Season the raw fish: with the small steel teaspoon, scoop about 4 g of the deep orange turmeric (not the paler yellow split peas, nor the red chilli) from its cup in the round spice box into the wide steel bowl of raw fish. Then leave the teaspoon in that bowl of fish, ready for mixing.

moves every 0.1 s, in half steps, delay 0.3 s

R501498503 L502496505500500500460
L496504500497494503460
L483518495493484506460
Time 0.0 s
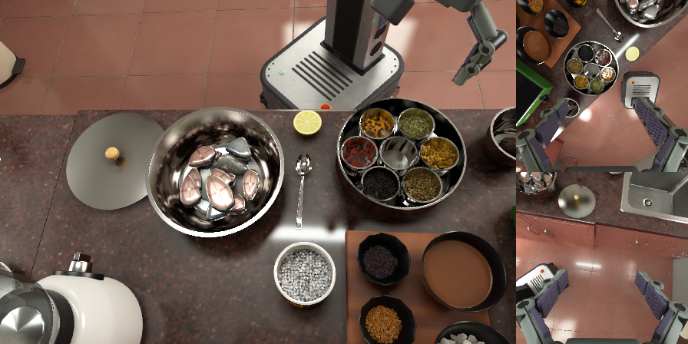C567 R380578421495588453400492496106e440563495 L537595327500600500434500575106e603521371

L468534489490474509460
L455548483486466512460
L447556478484460513460
L441562475483456515460
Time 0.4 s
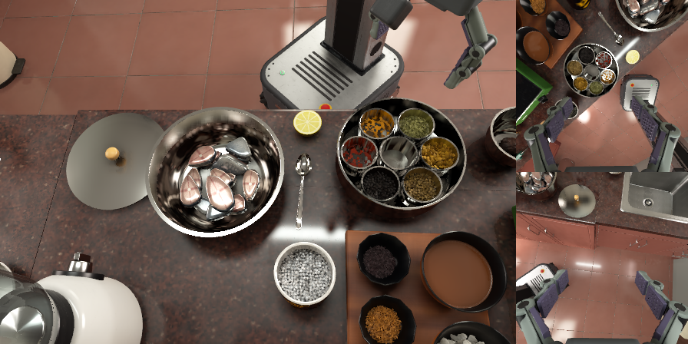C567 R380578421495588453400492496106e440563495 L534597325498600498429500571084e602529373

L437568474483456515464
L436572471481456514500
L435578468481456514500
L432584465480454516500
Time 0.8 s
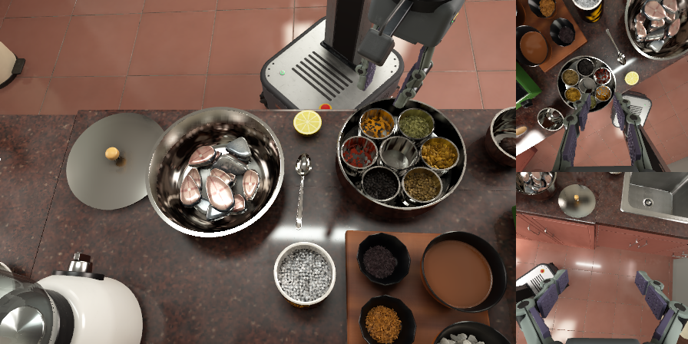C567 R380578421495588453400492496106e440563495 L526607321492599489415499553025e593550379

L432592461480456516500
L431600458481458514500
L435604458485464511500
L442604458487472510500
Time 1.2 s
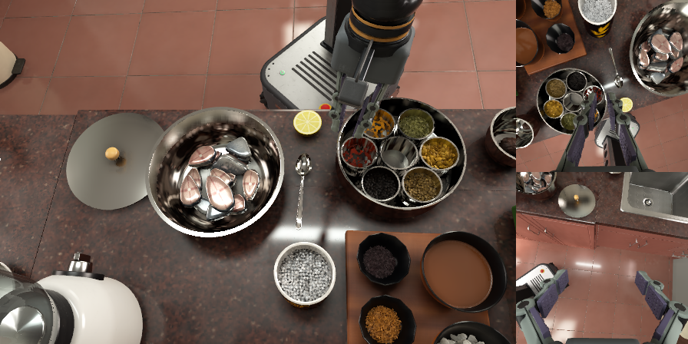C567 R380578421495588453400492496106e440563495 L515621315488597477405496531018e579565386

L453592463491482507500
L467574471491488505500
L480548481
hold
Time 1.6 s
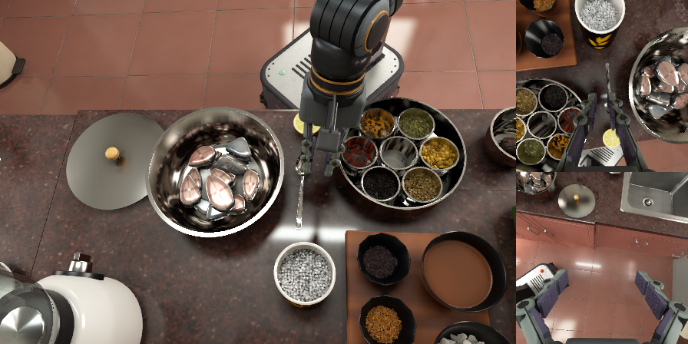C567 R380578421495588453400492496106e440563495 L505637308488594470401492514018e562570389

L499508497
hold
hold
hold
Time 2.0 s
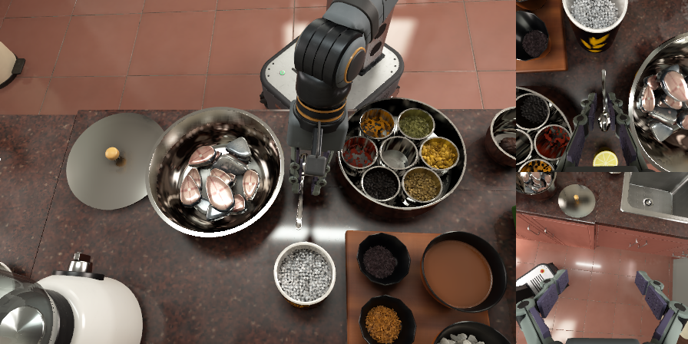C567 R380578421495588453400492496106e440563495 L503644305488594467401491512018e556570389

L501498503
R501498503
hold
L503496503
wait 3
L496516490
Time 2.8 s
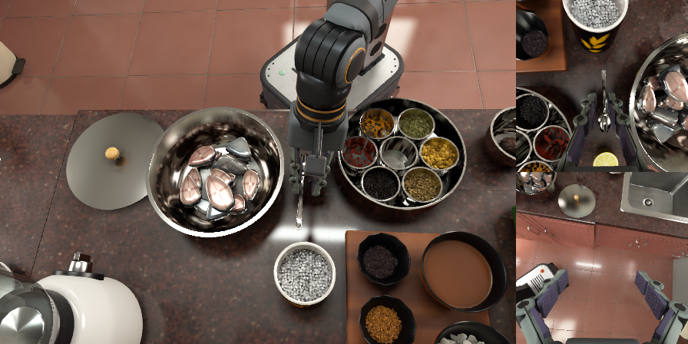C567 R380578421495588453400492496106e440563495 L503644305488593467401491512018e556570389

L490536478
L487546475
L488546477
L492534488500500500500
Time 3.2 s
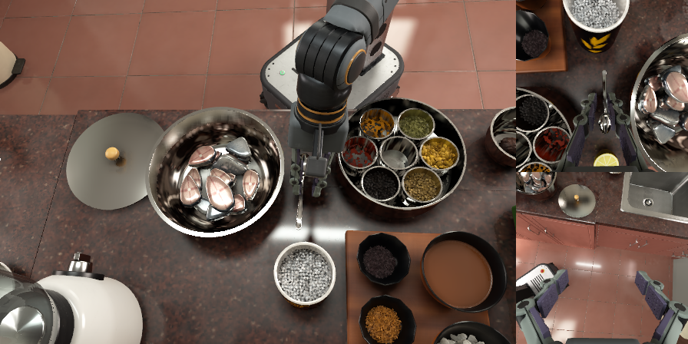C567 R380578422495588453400492496106e440563495 L502646304488593467401491512018e553569387

L496524494
hold
hold
hold
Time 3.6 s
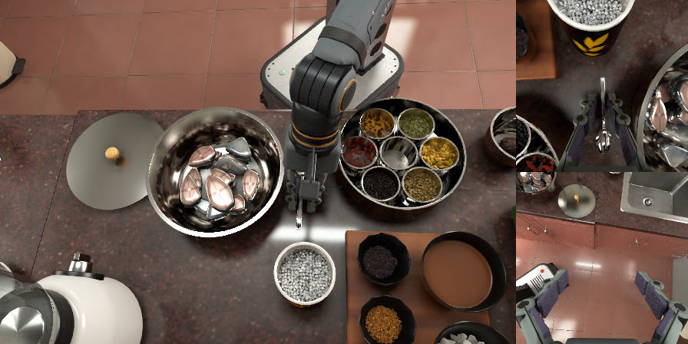C567 R380578421495588453400492496106e440563495 L500653300488594467401491512018e545564383

hold
hold
hold
L501504503500500500482
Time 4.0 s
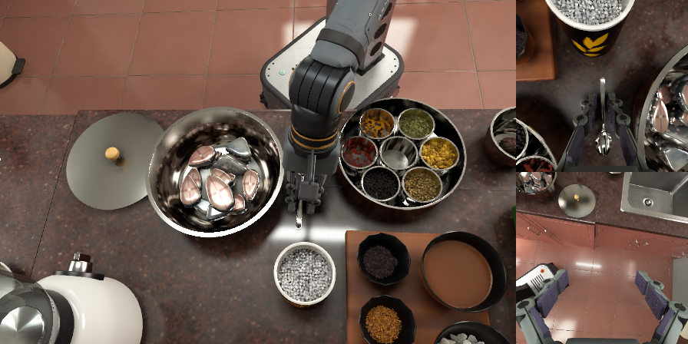C567 R380578422495588453400492496106e440563495 L500653300488594467401492512018e543563383

hold
hold
L498504504
hold
hold
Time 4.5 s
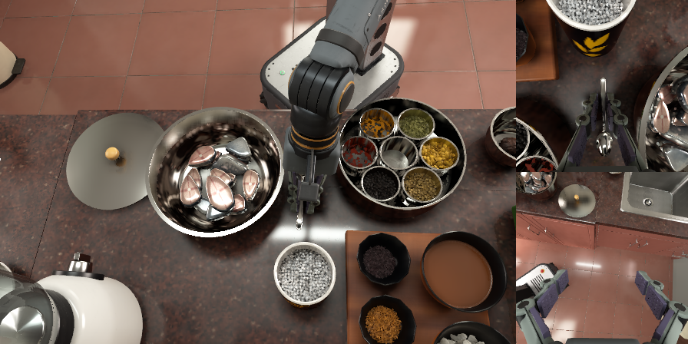C567 R380578422495588453400492496106e440563495 L501653300489594467401492512007e543563382

L500492504497500501500
L505470504493498501500
L511438505484494502500
L522404509472492504500
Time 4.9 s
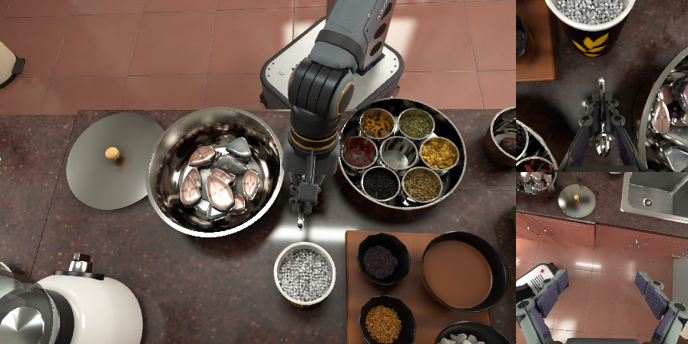C567 R380578422495588453400492496106e440563495 L500653300489593466401492512006e543564383

L537386516464488504500
L551382524457486504500
L562392528454484502500
L571412532452484501500
